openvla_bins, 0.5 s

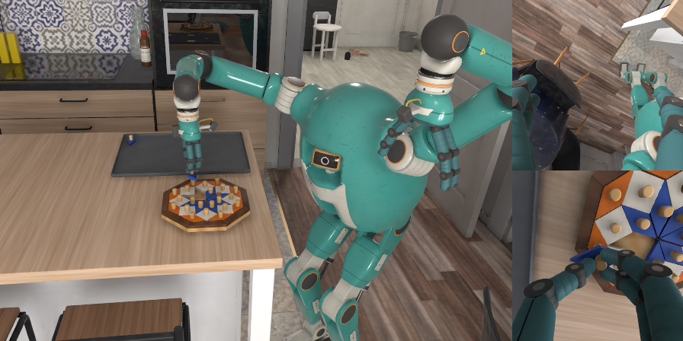R -190 -12 1293, -1 90 44, 45 40 -80, 3, tips 0 -10 146, 12 11 147, -12 9 147. L 299 -12 835, -3 88 48, -58 -41 70, 126, tips 0 75 145, 12 -74 147, -12 -74 147. Base. Camera 702, 3 -88 -48

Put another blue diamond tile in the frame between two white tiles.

149 150 101 128 122 126 0 128 128 128 128 128 128 128 128 128 128 128 128 128 128 128 255 128 128 128 128 128 128 128 128 128 128 128 128
